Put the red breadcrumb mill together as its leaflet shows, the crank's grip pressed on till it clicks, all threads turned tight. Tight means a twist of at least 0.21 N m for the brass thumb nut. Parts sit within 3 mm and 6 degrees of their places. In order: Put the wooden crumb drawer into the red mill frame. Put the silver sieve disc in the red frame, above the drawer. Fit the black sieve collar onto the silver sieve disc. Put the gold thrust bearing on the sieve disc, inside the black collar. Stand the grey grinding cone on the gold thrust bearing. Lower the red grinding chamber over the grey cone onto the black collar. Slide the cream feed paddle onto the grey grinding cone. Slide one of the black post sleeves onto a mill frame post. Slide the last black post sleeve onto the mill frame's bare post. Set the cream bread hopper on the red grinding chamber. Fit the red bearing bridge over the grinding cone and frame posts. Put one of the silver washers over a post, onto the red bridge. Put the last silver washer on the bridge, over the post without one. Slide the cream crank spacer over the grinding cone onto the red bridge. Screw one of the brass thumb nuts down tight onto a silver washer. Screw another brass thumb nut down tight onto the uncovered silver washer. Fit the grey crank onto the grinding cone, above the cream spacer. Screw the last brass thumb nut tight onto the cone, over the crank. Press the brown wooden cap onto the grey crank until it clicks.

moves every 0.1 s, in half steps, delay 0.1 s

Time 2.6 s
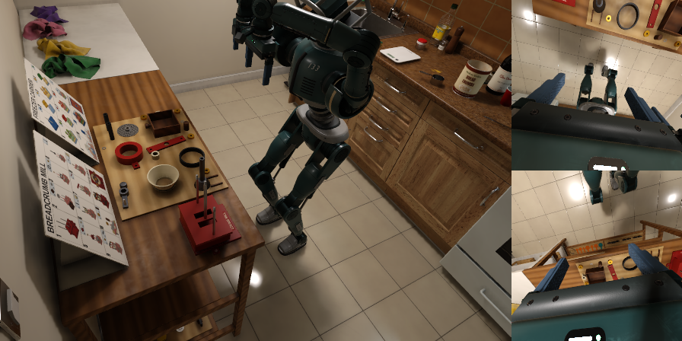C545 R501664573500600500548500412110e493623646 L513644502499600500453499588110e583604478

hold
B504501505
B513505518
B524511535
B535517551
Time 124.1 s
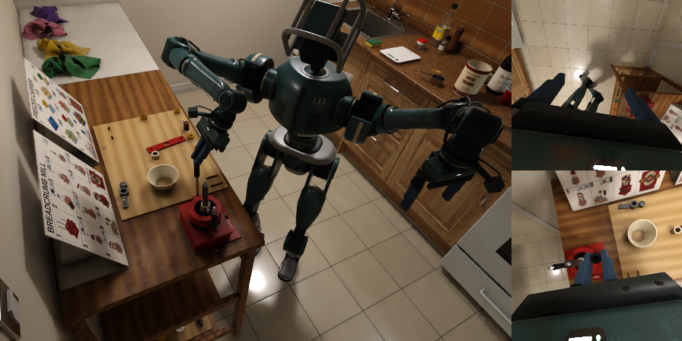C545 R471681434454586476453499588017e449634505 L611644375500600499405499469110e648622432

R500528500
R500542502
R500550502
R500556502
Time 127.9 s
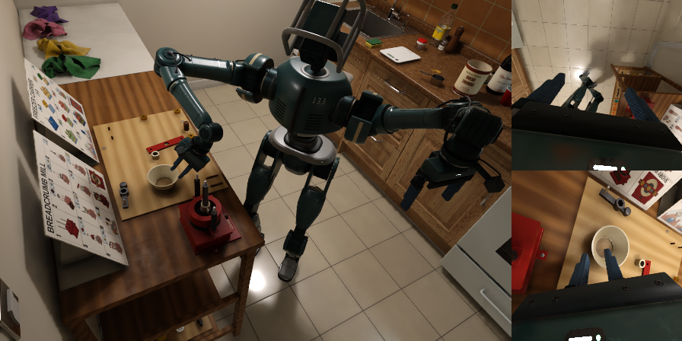C545 R450723458446584494424455548028e438650517 L611644375500600499405499469110e648622432

R498538502500500500496
R500520500
R500506500500500500500
hold
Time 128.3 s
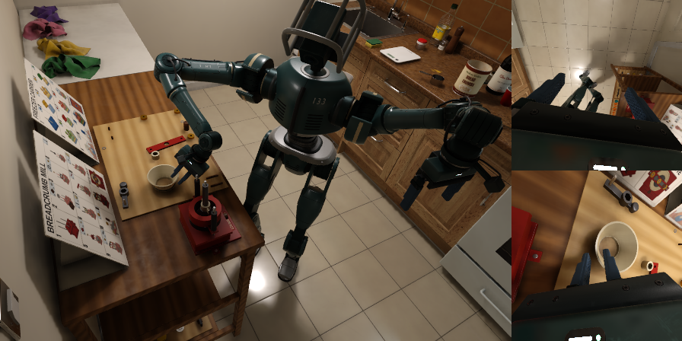C545 R450730458446584494425454547024e438654515 L611644375500600499405499469110e648622432

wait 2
R496508500
R492518502
R488526504
R486528506
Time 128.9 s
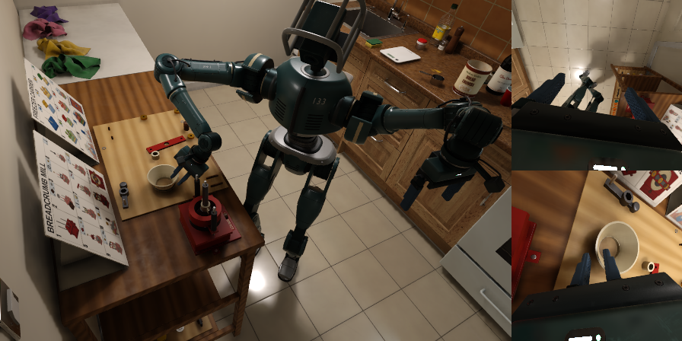C545 R449732458446584494425454547024e437655515 L611644375500600499405499469110e648622432

R486526506
R490520506
hold
hold
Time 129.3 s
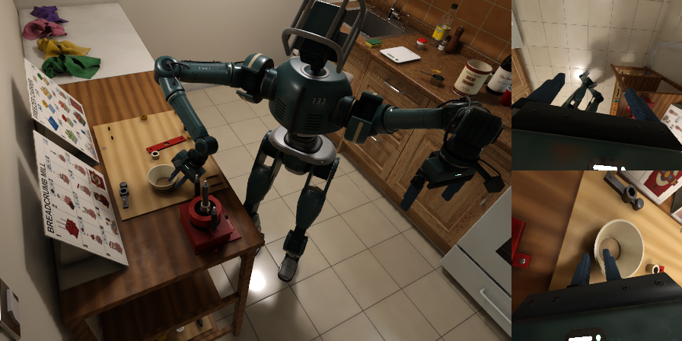C545 R446737459446584494425454547024e437658517 L611644375500600499405499469110e648622432

hold
R500500500500500500476
hold
hold
hold
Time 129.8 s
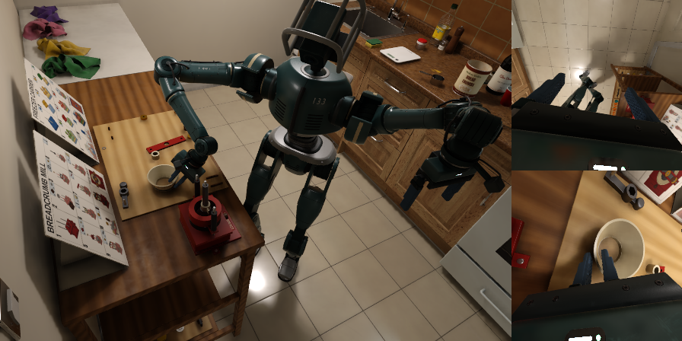C545 R446737459446584494425454547014e437658517 L611644375500600499405499469110e648622432

hold
hold
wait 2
R500486500
R500468500
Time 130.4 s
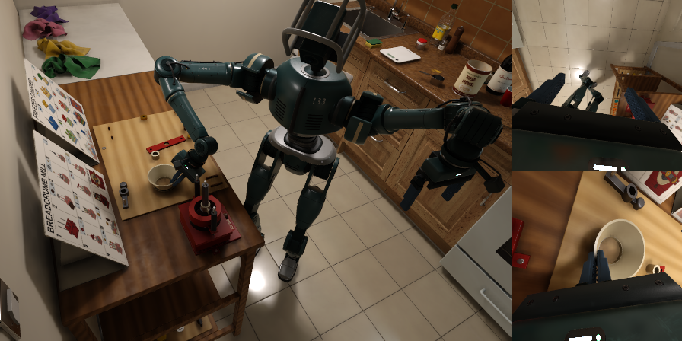C545 R446737459446584494425455547004e437658517 L611644375500600499405499469110e648622432

R500440498
R502416498e502460520
R506394494e508450514
R512382486500498500500e510448512
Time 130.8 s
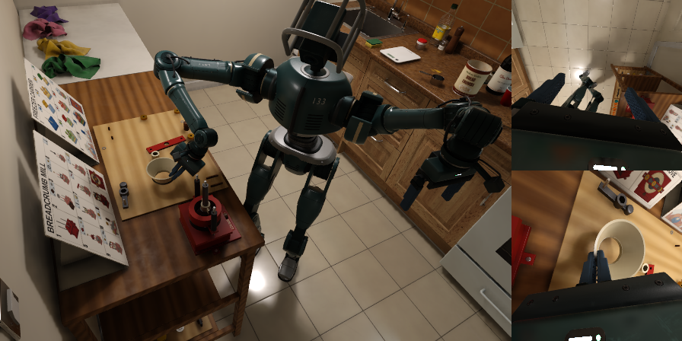C545 R446726459446584494424455547004e436653520 L611644375500600499405499469110e648622432

R526384474500494500500e516448494
R540390460500492502500e524448472
R556402444502488502500e532448452
R566412434502484500500e538452442
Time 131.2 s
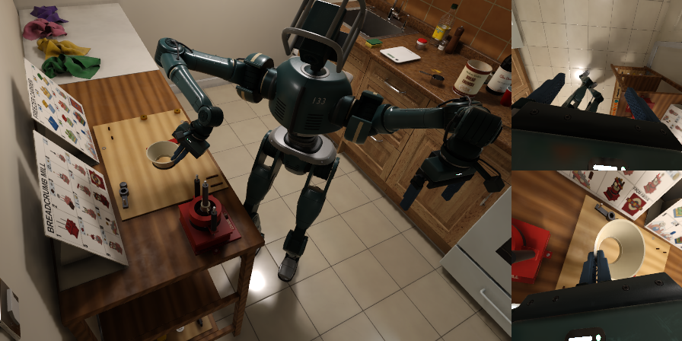C545 R452701454446584491423455545004e440641519 L611644375500600499405499469110e648622432

R572422430500484500500e544454438
R574426428498484500500e550458438
R574428426500482500500e554462438
R574428426500482500500e558464442
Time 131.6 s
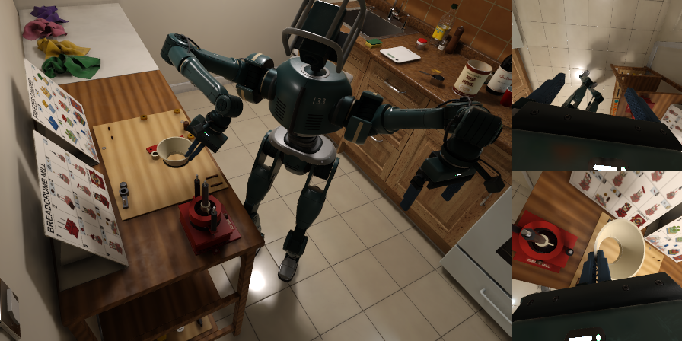C545 R467684440448584486418455535004e449632506 L611644375500600499405499469110e648622432

R576430428500482500500
R576440430500482498500
R568478436498484500500
R556520444498486500500
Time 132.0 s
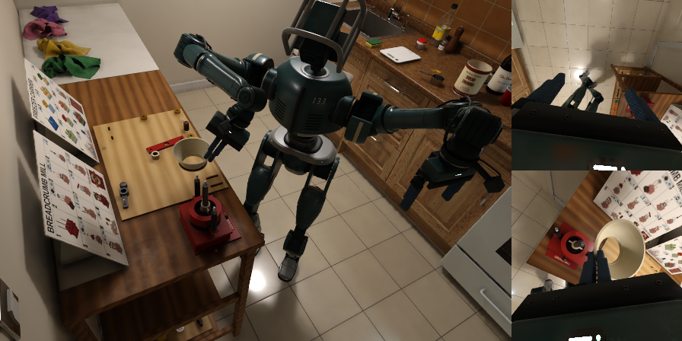C545 R483669424451585480414455523004e463625493 L611644375500600499405499469110e648622432

R534552464
R514564484500496500500
R504568496
R500566500
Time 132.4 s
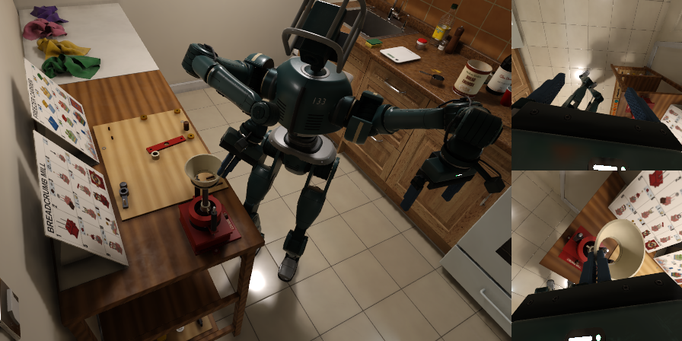C545 R492678416453585476412456517004e468629485 L611644374500600499405499469110e648622432

R500566502
R500566502
R500566502
R500562500e498522490
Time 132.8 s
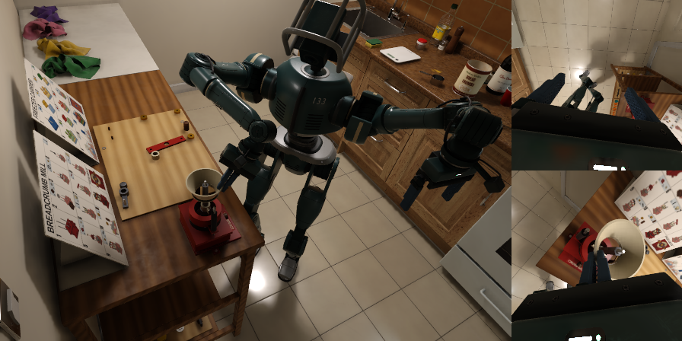C545 R492692416453585476412456517004e466635483 L611644375500600499405499469110e648622432

R500550500e502516490
R500536502
R500518502
hold
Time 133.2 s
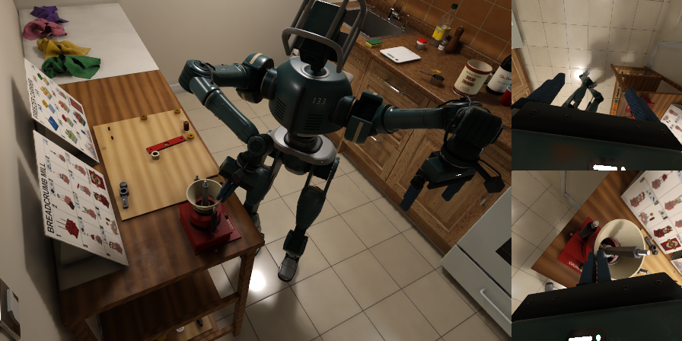C545 R492703416453585476412456517004e466639481 L611644375500600499405499469110e648622432

R500500500
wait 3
R500504502500500502500
R500512502
R500518502500500502500
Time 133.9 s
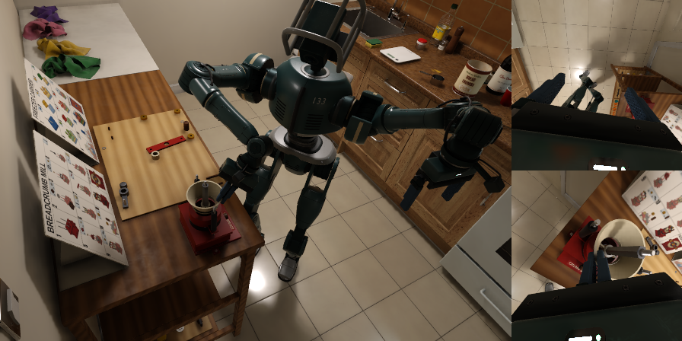C545 R492705416453585476412456517004e466640480 L611644375500600499405499469110e648622432

R500518500
R500514500
R502510500
R502506500
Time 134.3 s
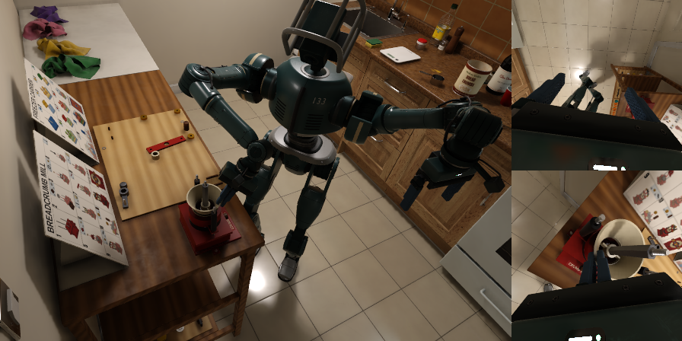C545 R491708416452584476412455518004e466642480 L611644375500600499405499469110e648622432

hold
hold
hold
R500502500
R500506500
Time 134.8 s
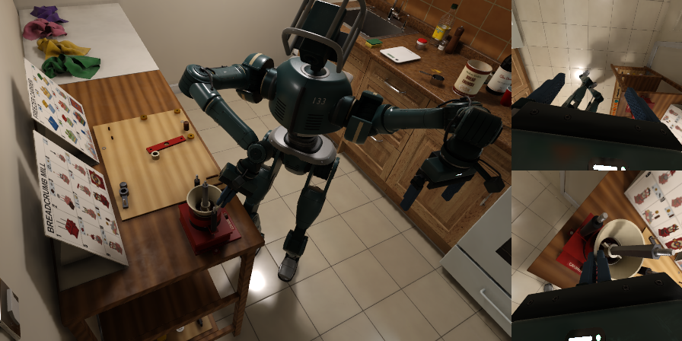C545 R492709416452584476412455518004e466642479 L611644375500600499405499469110e648622432

hold
hold
R500502500500500500510
hold
